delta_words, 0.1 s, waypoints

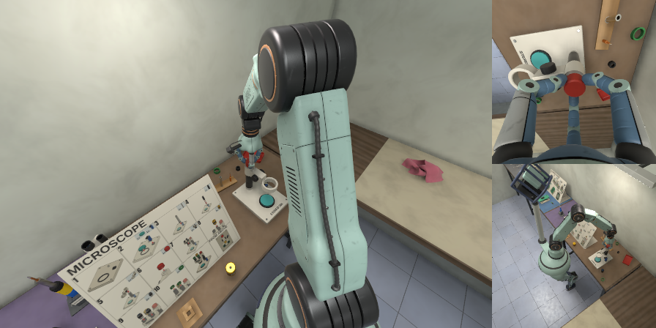R 15 550 547, 0 100 1, -13 -1 99, 27, tips 0 -20 146, 19 11 145, -19 11 146. Base. Camera 1543, 0 72 70, 100 0 0

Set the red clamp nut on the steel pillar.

R up 1 away 1 cw 16 close 15t500512495i486492492m514491493 B500500500
